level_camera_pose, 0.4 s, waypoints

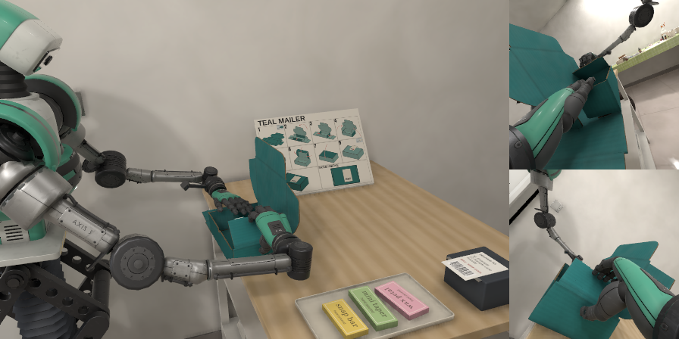R -20 528 946, -26 64 72, -22 -77 60, 67, tips 15 6 125, 22 89 125, 4 87 125, -13 88 122, -27 88 110. L -118 617 1166, 16 80 -57, -49 57 66, 30, tips 56 -104 75, 26 -144 97, 4 -153 102, -18 -145 98, -40 -123 85. Base. Camera 624, -2 35 94, 100 5 0
R495632487474564572478423560067t500500500i500500500m500500500r500500500l500500500 L471654542516580443451557566030t500500500i500500500m500500500r500500500l500500500 B500500500

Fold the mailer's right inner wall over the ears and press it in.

R496638490479579558473438574075t500497499i500502500m500507500r500502500l499505499 L470657541513581442450555566030t500501501l499505505
